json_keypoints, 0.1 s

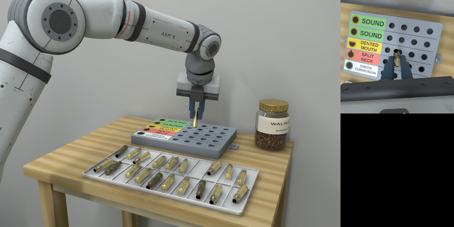R 662 237 92, 16 36 -92, 80 -59 -9, 12. Camera 208 -501 355, 43 86 -29, 89 -45 0
{"arm": {"points": [642.0, 194.2, 201.8, 648.7, 247.1, 93.0, 674.7, 227.9, 90.1]}}

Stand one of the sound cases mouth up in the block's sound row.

{"arm": {"points": [648.8, 211.4, 187.9, 665.8, 278.0, 88.4, 690.5, 261.9, 86.2]}}
